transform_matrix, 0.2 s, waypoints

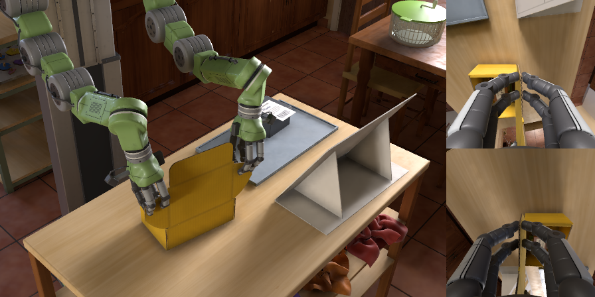R 676 -140 171, 12 14 -98, -99 1 -12, 0, tips 18 -6 146, 18 8 146, -18 7 146, -18 -7 146. L 673 131 171, 12 -14 -98, 99 3 12, 0, tips 18 6 146, 18 -8 146, -18 -7 146, -18 7 146. Base. Camera 1579 -599 1068, -66 48 -59, 57 82 3
right matrix: 0.008 -0.993 0.116 0.676 -0.990 0.008 0.139 -0.140 -0.139 -0.116 -0.984 0.171; gripper: 0.000; thumb: 0.018 -0.006 0.146; index: 0.018 0.008 0.146; middle: -0.018 0.007 0.146; ring: -0.018 -0.007 0.146
left matrix: -0.009 0.993 0.122 0.673 0.990 0.026 -0.138 0.131 -0.140 0.119 -0.983 0.171; gripper: 0.000; thumb: 0.018 0.006 0.146; index: 0.018 -0.008 0.146; middle: -0.018 -0.007 0.146; ring: -0.018 0.007 0.146
base: 0.000 0.000 0.000

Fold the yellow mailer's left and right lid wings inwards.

right matrix: -0.123 -0.985 0.123 0.672 -0.983 0.138 0.123 -0.140 -0.138 -0.106 -0.985 0.171; thumb: 0.018 0.005 0.141; index: 0.018 -0.007 0.139; middle: -0.018 -0.007 0.139; ring: -0.018 0.006 0.140
left matrix: -0.140 0.982 0.129 0.669 0.980 0.155 -0.121 0.130 -0.139 0.110 -0.984 0.171; thumb: 0.018 -0.004 0.142; index: 0.018 0.005 0.139; middle: -0.018 0.009 0.139; ring: -0.018 -0.008 0.139
